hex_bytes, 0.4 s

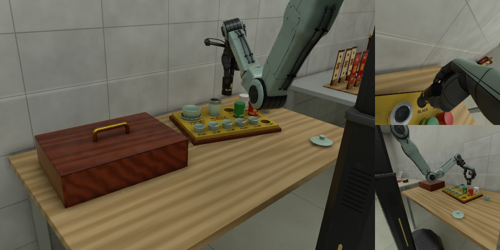R 188 371 1400, 2 100 5, 24 -5 97, 37, tips 18 26 148, 30 82 150, 7 83 150, -14 52 67. Base. Camera 555, 1 40 92, 100 -3 0

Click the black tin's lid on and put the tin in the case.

762846B137F28037FCCE0800800800800800800800800800800800800800800800
